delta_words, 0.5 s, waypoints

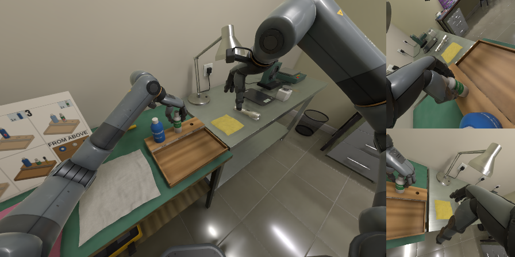R 141 223 401, 0 100 0, -6 0 100, 96, tips 17 -13 122, 29 106 124, 6 107 125, -18 107 121. L -75 379 472, -1 100 3, -91 1 -41, 29, tips 16 -22 123, 25 -68 125, 6 -69 125, -14 -61 121. Camera 498, 0 68 73, 100 0 0

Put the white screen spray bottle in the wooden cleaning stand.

R right 0 L down 13 close 15t503477494i499513496m500509497r500500500
